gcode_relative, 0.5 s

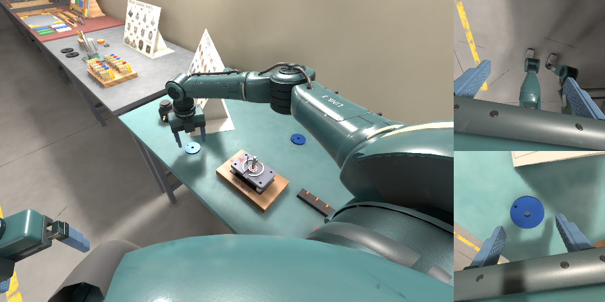R 576 -168 49, -2 -1 -100, -20 -98 2, 76. L 318 201 153, -1 0 -100, 0 -100 0, 110. Base. Head -30 48. Camera 98 -39 526, 58 -33 -74, -50 -87 0

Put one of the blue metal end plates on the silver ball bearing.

T1 G91 G1 X1.9 Y0.9 Z-2.6 A-0.1 B0.0 C-0.3 S76.0
